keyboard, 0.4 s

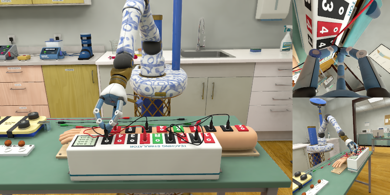R -132 327 641, -18 65 -74, -16 -76 -63, 7, tips 0 -20 147, 7 1 142, -7 2 142. Base. Camera 1297, -1 34 94, 100 2 0

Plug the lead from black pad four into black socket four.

> r8 x7 thumb 0 2 -2
